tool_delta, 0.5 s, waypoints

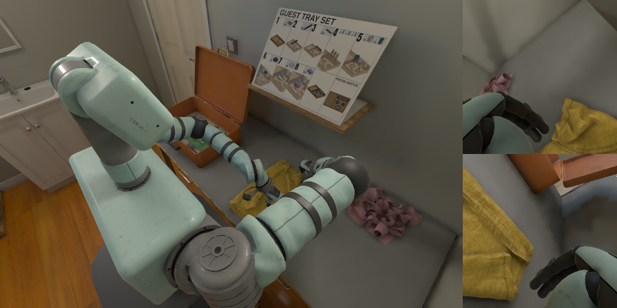R 273 747 579, 19 97 17, -41 -8 91, 25, tips 13 21 105, 17 58 106, 3 58 105. L 120 751 419, -1 100 0, -93 -1 37, 30, tips 13 -18 105, 18 -60 105, 4 -60 106. Base. Camera 836, -5 72 69, 100 7 0

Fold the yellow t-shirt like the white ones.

R534572535500498493501t500500500i500500500m500501499 L544423537501499499499t500500500i500501500m500501500 B500500500
